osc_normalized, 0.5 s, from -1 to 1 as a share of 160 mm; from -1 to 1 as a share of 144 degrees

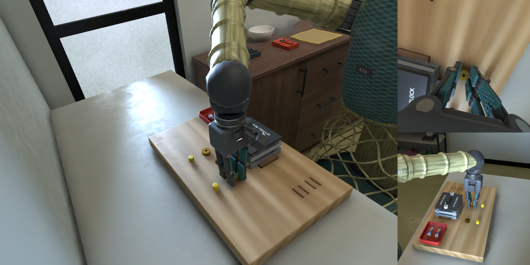R 801 198 57, 0 0 -100, 98 19 0, 20. Camera 982 591 504, -22 -77 -60, -93 35 -11

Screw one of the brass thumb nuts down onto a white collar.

[-0.009, -0.002, 0.328, 0.000, 0.000, 0.000, 1.00]
